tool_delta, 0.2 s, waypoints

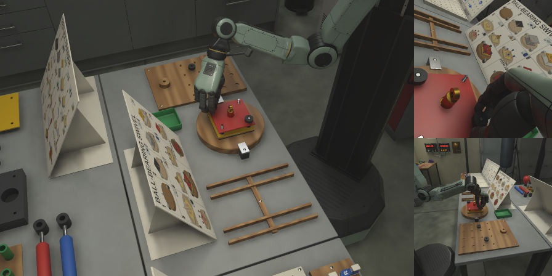R 2 998 1031, 0 100 -1, -45 -1 -89, 24, tips 19 32 149, 31 76 151, 8 75 151, -13 49 79. Base. Camera 1071, -1 75 66, 100 2 0

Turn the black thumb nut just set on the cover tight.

R500499501500500500483t502517496i500493498m499492497r500500498 B500500500
